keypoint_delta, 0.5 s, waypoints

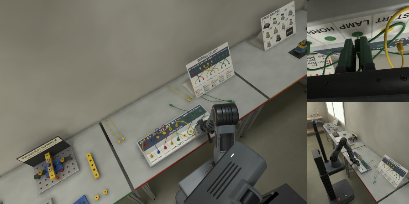R 160 1210 622, -27 85 44, -85 0 -52, 12. Base. Camera 1287, -11 81 58, 99 13 0

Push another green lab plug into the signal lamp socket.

R500511500489501492510501504 B500500500
